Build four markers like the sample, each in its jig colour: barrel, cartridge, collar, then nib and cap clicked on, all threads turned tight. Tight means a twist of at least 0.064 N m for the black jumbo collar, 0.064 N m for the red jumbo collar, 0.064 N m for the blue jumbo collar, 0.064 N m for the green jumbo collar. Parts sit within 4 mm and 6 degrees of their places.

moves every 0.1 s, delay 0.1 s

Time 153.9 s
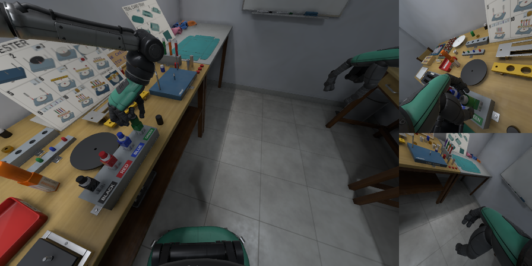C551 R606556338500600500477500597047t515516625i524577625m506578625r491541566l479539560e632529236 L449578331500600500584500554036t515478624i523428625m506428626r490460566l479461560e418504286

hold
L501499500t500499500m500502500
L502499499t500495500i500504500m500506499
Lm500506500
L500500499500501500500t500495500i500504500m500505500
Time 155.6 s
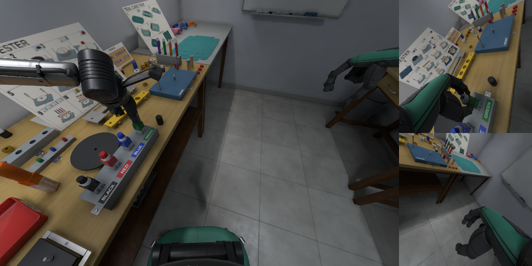C551 R606556338500600500477500597047t515516625i524577625m506578625r491541566l479539560e632529236 L450578331500600500543500410020t516470624i523435625m506436626r490460562l479461556e392507266

L500501499501551500500i500506499m500508497r500500497l500499498
L500500499501548499500
L500500499500545499500r500499497l500499498e491511480
L500500500500543499500
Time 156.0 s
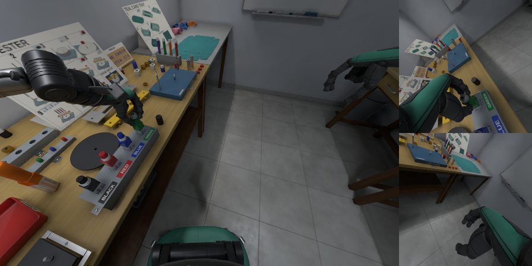C551 R606556338500600500477500597047t515516625i524577625m506578625r491541566l479539560e632529236 L450578330500600500478500402020t515470624i524435625m506436626r490460559l479460553e381519250

L500500500500542499500
L500500500500543500500r499499499l500499499
L500500500501543500500
L500499500501546500500
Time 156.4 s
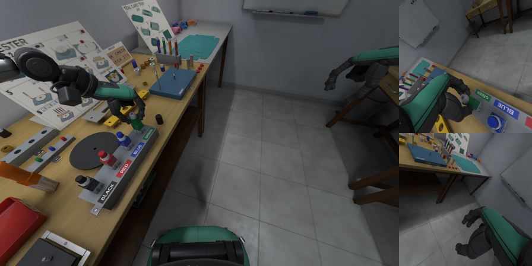C551 R606555338500600500477500597047t515516625i524577625m506578625r491541566l479539560e632529236 L450578330499600500419499441020t515471624i524436625m507437626r490459557l478459552e380520249

L500499499500551500500r500498499l500499499
L500499500500554499500
L500500500500554499500e525497540
L500500500500554500500
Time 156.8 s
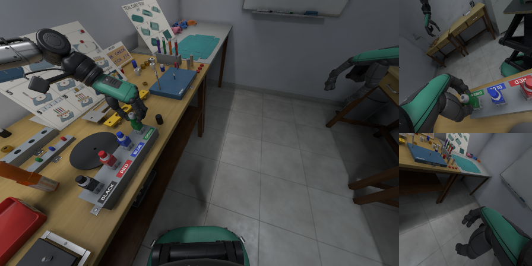C551 R606555338500600500477500597047t515516625i524577625m506578625r491541566l479539560e632529236 L450578330500600500401500512020t515471624i524436625m507437626r490457556l478458551e385521261

L501499500500555500500
L500501499500555501500e535499537
L500500500500554501500
L500499500500547501500
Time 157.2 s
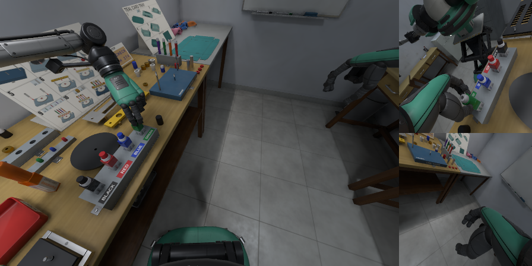C551 R606556338500600500477500597047t515516625i524577625m506578625r491541566l479539560e632529236 L450579330501600500440500580020t515471624i524436625m507437626r490457556l478458551e398521278

L500499500500536501500e521496514
L499499500500522501500
L499499499500509501500
L499500499500502501500
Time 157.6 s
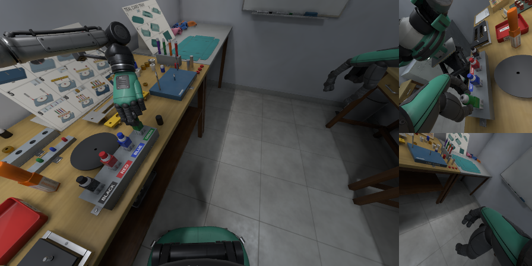C551 R606556338500600500477500597047t515516625i524577625m506578625r491541566l479539560e632529236 L450579331501600499482501598020t515471624i524436625m507437626r490457556l478458551e407521285

L499500500
hold
hold
L500499500500497500500t501491498i499503499m499505498
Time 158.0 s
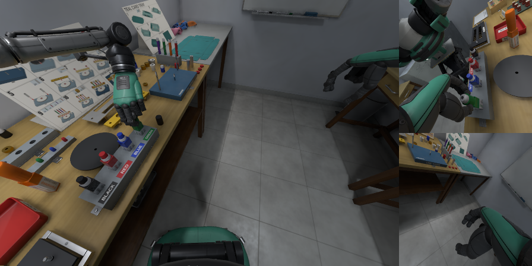C551 R606556338500600500477500597047t515516625i524577625m506578625r491541566l479539560e632529236 L450579330500600500482501598020t515471624i524436625m507437626r490457556l478458551e408521286

L500499500500491500500t500497500i500501500m500501500
L499500499501474500500t500501500i500499500m500499500
L500500499501459500500t500501500i500499500m501498500e475500481
L499499499500452500500t500502500i500498500
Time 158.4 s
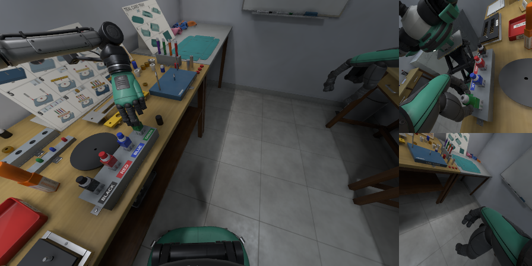C551 R606556338500600500477500597047t515516625i524577625m506578625r491541566l479539560e632529236 L450579330500600500457500590023t515473625i524435625m507435626r490457556l478458551e405521283

L500499499499450500500t500502500i500497500m500498500
L500499499500449499500t500506500i500494500m500493500r500501502l500501501e468500466
L500499500500449499500i500495500r500502504l500502504
L500500499500450500500t500503500r500503505l501503504
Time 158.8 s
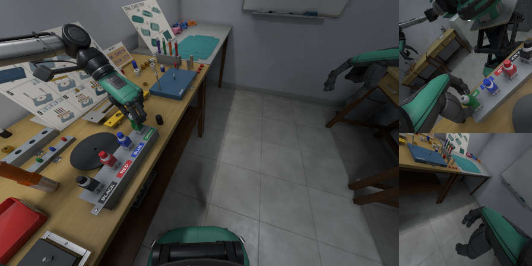C551 R606556338500600500477500597047t515516625i524577625m506578625r491541566l479539560e632529236 L450579330499600500411500546028t515475625i524431625m507433626r490457556l478458551e392521271

L500500499500450500500r500501506l501502505e476500462
L501499500501450500500
L501500500501450499500r500500504
L501500499500453499500l500500502e490499473
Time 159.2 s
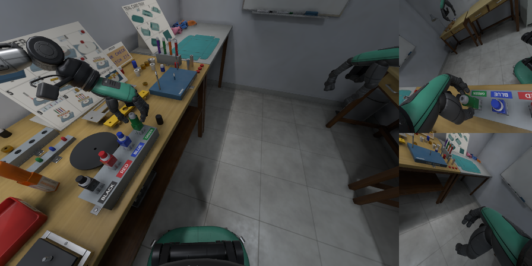C551 R606555338500600500477500597047t515516625i524577625m506578625r491541566l479539560e632529236 L450578330499600500404499473036t515478625i524428625m507428626r490459563l479461556e382521256

L501499499500457500500r500500502
L501499500500458500500r500500502
Re500500500 L501500501500458500500l501500502e499506499
L500500501500459500500
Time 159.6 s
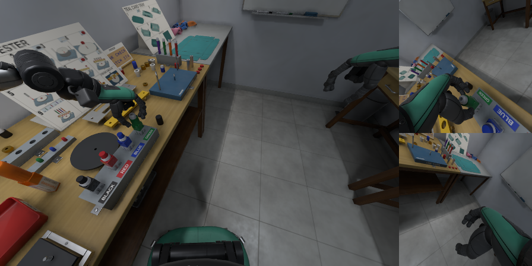C551 R606556338500600500477500597047t515516625i524577625m506578625r491541566l479539560e632529236 L450579330500600500448500415035t515478625i524428625m507428626r490459566l478461558e379521248

L499500501500465500500
L500499501501474500500
L500500500500486501500
hold
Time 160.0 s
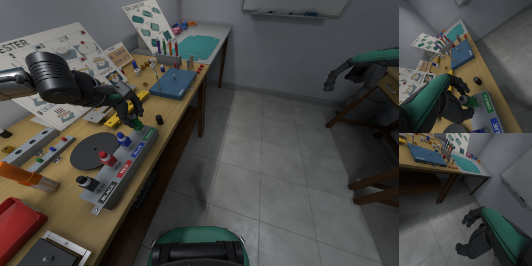C551 R606556338500600500477500597047t515516625i524577625m506578625r491541566l479539560e632529236 L450579330501600500488500401035t515478625i524428625m507428626r490460566l479461560e380521251

L500499500500499500500
hold
hold
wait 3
L500501499
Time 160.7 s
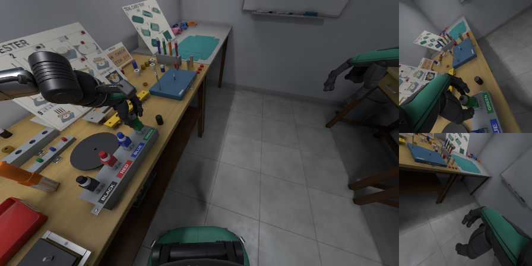C551 R606556338500600500477500597047t515516625i524577625m506578625r491541566l479539560e632529236 L450578330500600500492500400035t515478625i524428625m507428626r490460566l479461560e381521252

hold
hold
Lt500498500i500501500m499502500
L499500500t500494500i500505500m499506500
hold
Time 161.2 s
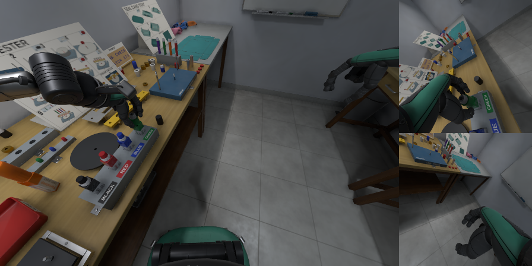C551 R606556338500600500477500597047t515516625i524577625m506578625r491541566l479539560e632529236 L450579330500600500492500400035t515478625i524428625m507428626r490460566l479461560e381521252

L499500500500501500500t500494500i500505500m500506500
L500500500500504500500t500495500i500505500m500506499
L500500500500509500500t500495500i500505500m500506499
L500500499500522500500t500500499i500505500m500501499
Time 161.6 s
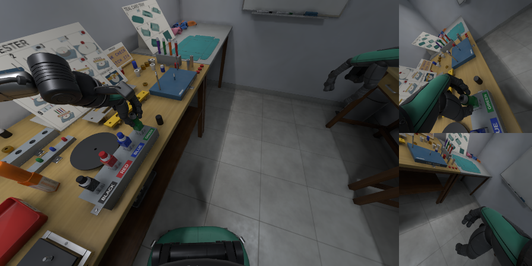C551 R606556338500600500477500597047t515516625i524577625m506578625r491541566l479539560e632529236 L450579330500600500488500401022t515472625i524435625m506435626r490460566l479461560e380521252

L499500499500536500500t500497499i499501500m500502499
L499500499500543500500t500492498i499502499m500504499r500500499l500500499
L499500500500544499500t501486497i499504499m500506498r500500497l500500498
L500500500500544499500t501484496i499506498m500508497l501500497e503497510
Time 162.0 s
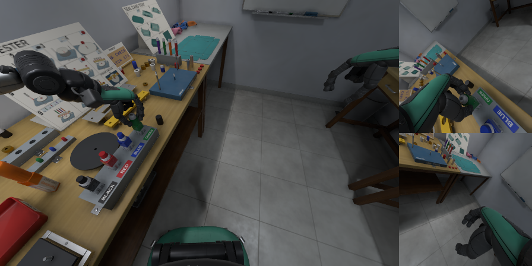C551 R606556338500600500477500597047t515516625i524577625m506578625r491541566l479539560e632529236 L450579330500600500440499420021t515472625i524436626m506435626r490460566l479461559e379524248

L500499500501545500500r500500497
L500499500501547500500t499487496r500500497l501499497
L500499499500549499500t497490497i499505498m500506498r500500497
L500499499500550499500m500505498r500500497l500500498
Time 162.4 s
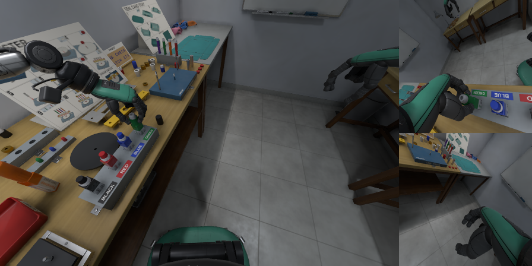C551 R606556338500600500477500597047t515516625i524577625m506578625r491541566l479539560e632529236 L449579330499600500403499475020t518470625i524436625m506436625r490460562l479461556e381523254

L501499499500551500500t495490497r500500497l500500498e523497537
L501499500500551500500t494489497m500506498l500500498
L500499501501551500500t494487496i500505499m500507497r500499497l500499498
L500499501501548500500t493488496i500503500m500509497l500499498e530498533
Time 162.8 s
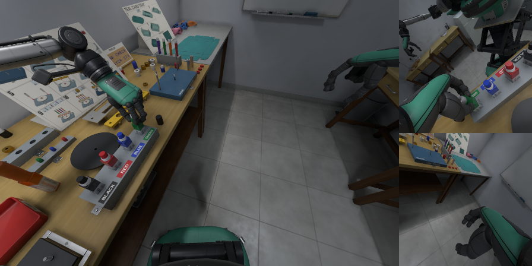C551 R606556338500600500477500597047t515516625i524577625m506578625r491541566l479539560e632529236 L450579330500600500408500540017t519469624i523439624m506435626r490460559l479460553e391523270

L501499502500539500500i500502500
L501499502500527501500t491491497r499499498l500499499
L501499502501514501500
hold
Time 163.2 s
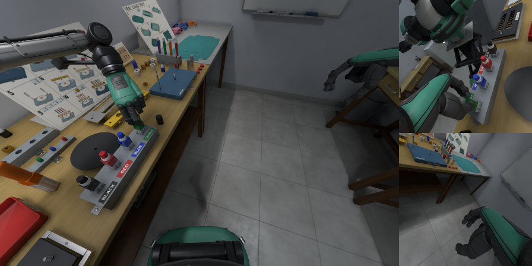C551 R606556338500600500477500597047t515516625i524577625m506578625r491541566l479539560e632529236 L449579330501600499447501585011t521465623i523442624m506436626r490458557l479459551e401523280

hold
Lt493496499m500506498r500499500
Lt498499500m500501500r500499500
Lt500501500i500499500m500499500r500501500
Lt499502500i500498500m500498500r500501500
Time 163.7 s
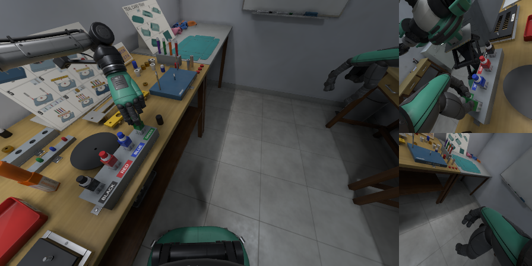C551 R606556338500600500477500597047t515516625i524577625m506578625r491541566l479539560e632529236 L449579330501600499448501586012t523465624i523442624m506435626r490458556l478459551e401523281

Lt498503500i500497500
L501500501t498503500i500497500m500498500
Lt496508500i500491500m500494499r500500502l500501501
Lt493513500i500488501m500493499l500501504
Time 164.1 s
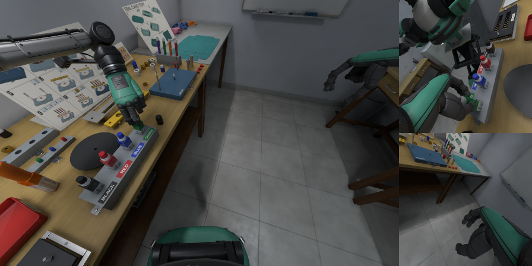C551 R606556338500600500477500597047t515516625i524577625m506578625r491541566l479539560e632529236 L449579330501600499448501586017t523468624i523439624m506433626r490459557l478459551e401523281

Lt491514500r500501506l500501503
Lt495507501m500498500r500501504l501501506
L499497500t498501500
L499488499t500498500r500500502l501501504
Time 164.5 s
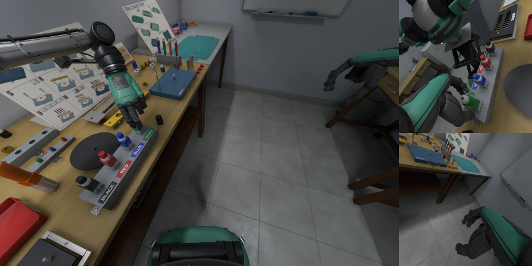C551 R606556338500600500477500597047t515516625i524577625m506578625r491541566l479539560e632529236 L450579330500600500448500586039t515481624i523428625m506427625r490460561l478460555e401523281

L499478499t500498500r500500502l500500502
L498471499500498500500r500500502e499488497
L493471498500494500500r500500502e495486493
L484481494500489500500r500500502
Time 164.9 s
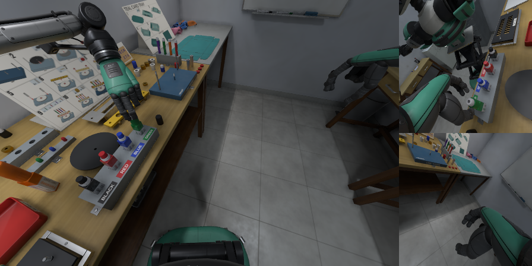C551 R606556338500600500477500597047t515516625i524577625m506578625r491541566l479539560e632529236 L449571330500600500447500585038t515479624i523427625m506427625r490460564l478461559e401520280

L476492492500484500500
L472498491500481500500
L472501492500481500500
L472501492500481500500
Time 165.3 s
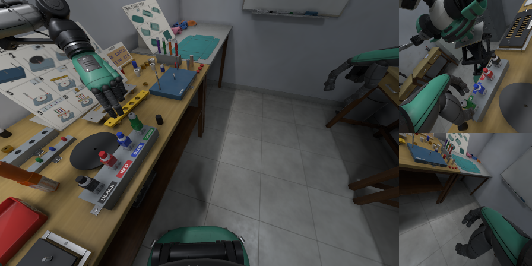C551 R606555338500600500477500597047t515516625i524577625m506578625r491541566l479539560e632529236 L438565327500600501427500569037t515479624i523427625m506427625r490460566l478461559e393519272

L473501492500481500500
L473502492500481500500
L472503492500481501500e484503472
L472503493501482501500
